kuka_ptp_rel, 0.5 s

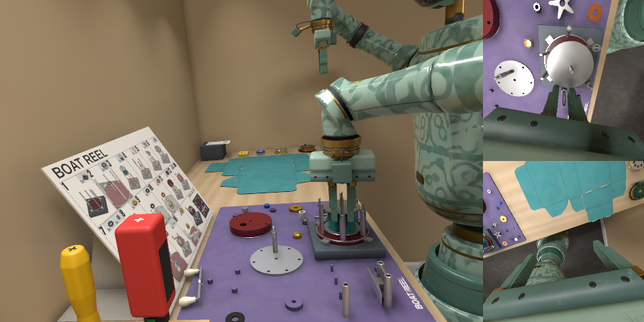R joints 143 52 -97 112 -104 133 -166, 391 -237 371, 0 0 -100, 0 -100 0, 110. L joints 107 73 -106 128 115 -97 -10, 391 317 95, 0 -1 -100, -100 7 0, 18. Torso joints 267. Base. Camera 446 907 358, 21 -95 -24, -98 -19 -10

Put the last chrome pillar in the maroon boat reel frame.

R: PTP_REL {A1 0.30, A2 -0.16, A3 0.07, A4 -0.13, A5 0.05, A6 0.27, A7 -0.08}
L: PTP_REL {A1 11.64, A2 2.44, A3 -0.58, A4 -0.71, A5 12.84, A6 -9.78, A7 2.61}
SET_torso({t1 -1.5})
